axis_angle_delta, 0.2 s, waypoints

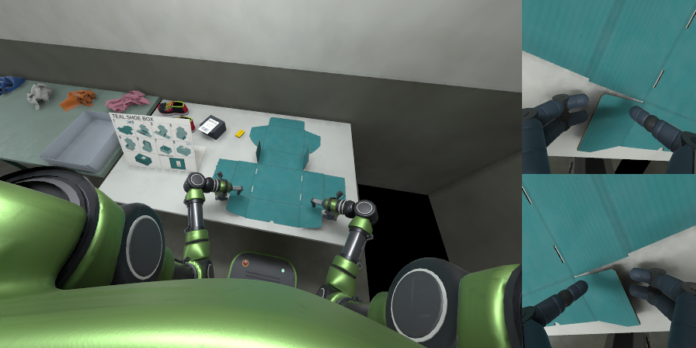R 422 -220 816, 14 24 -96, -33 -90 -27, 52, tips 0 -36 132, 12 34 134, -12 33 134. L 421 221 817, 14 -24 -96, 33 -90 27, 52, tips 0 35 133, 12 -34 134, -12 -34 134. Base. Camera 98 12 1648, 49 9 -86, 18 -98 0

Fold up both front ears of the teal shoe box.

right position: 0.0 0.7 -1.9; rotation: 0.82 -0.55 -0.14 0.3; gripper: 5.3; thumb: 0.0 0.0 0.0; index: 0.0 0.0 0.0; middle: 0.0 0.1 0.0
left position: 0.0 -0.7 -1.8; rotation: 0.95 -0.28 0.12 0.2; gripper: 5.2; thumb: 0.0 0.0 0.0; index: 0.0 0.1 0.0; middle: 0.0 -0.1 0.0
base: 0.0 0.0 0.0
